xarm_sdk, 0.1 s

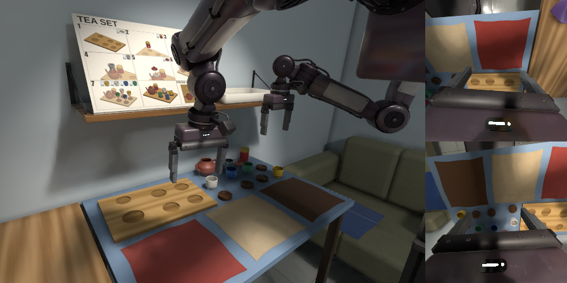R 374 35 303, 0 0 -100, 0 100 0, 110. L 311 403 256, 10 1 -100, 14 99 2, 110. Base. Camera -109 695 502, 74 -59 -31, -61 -79 5
right.set_servo_cartesian([374.3, 34.8, 302.8, -179.9, -0.1, 180.0])
right.set_gripper_position(850)
left.set_servo_cartesian([311.0, 402.5, 256.0, 178.7, 5.3, 171.9])
left.set_gripper_position(850)
base.move(0.0, 0.0, 0.0)

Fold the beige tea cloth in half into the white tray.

right.set_servo_cartesian([374.1, 35.0, 302.5, -179.9, -0.1, 180.0])
left.set_servo_cartesian([318.2, 410.9, 245.2, 176.6, 8.1, 165.8])
base.move(-0.1, 0.0, 0.0)
